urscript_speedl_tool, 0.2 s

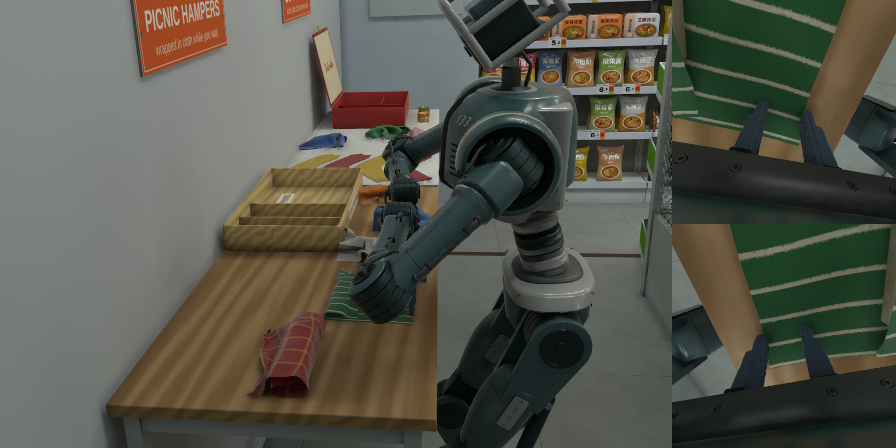R 137 689 1543, 2 100 -1, -99 2 14, 36. L 110 690 1375, 0 100 1, 99 0 -14, 36. Base. Camera 706, -1 34 94, 100 4 0

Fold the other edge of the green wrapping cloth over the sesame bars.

speedl(in_tool([-0.001, 0.000, 0.012, 0.00, 0.00, 0.00]), a=5) # right
rq_move(172) # right
speedl(in_tool([0.001, 0.000, 0.013, 0.00, 0.00, 0.00]), a=5) # left
rq_move(172) # left
set_base([0.000, 0.000, 0.00])
